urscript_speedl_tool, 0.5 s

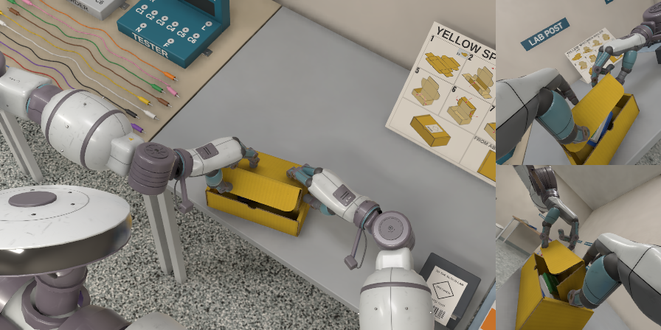R 119 1356 815, -46 70 55, -53 -71 46, 32, tips 21 22 153, 21 95 155, 9 54 91. L -20 1332 834, 35 92 18, -74 38 -56, 36, tips 22 -19 153, 22 -96 155, 9 -55 93. Base. Camera 1483, 0 84 54, 100 0 0

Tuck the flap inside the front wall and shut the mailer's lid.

speedl(in_tool([0.000, 0.000, 0.000, 0.00, 0.00, 0.00]), a=5) # right
rq_move(190) # right
set_thumb([0.000, 0.000, 0.000]) # right
set_index([0.000, 0.000, 0.000]) # right
set_middle([0.000, 0.000, 0.000]) # right
speedl(in_tool([-0.001, 0.005, 0.020, 0.38, -0.24, 0.33]), a=5) # left
rq_move(180) # left
set_thumb([0.000, 0.000, 0.000]) # left
set_index([0.000, 0.000, 0.000]) # left
set_middle([0.000, 0.000, 0.000]) # left
set_base([0.000, 0.000, 0.000])
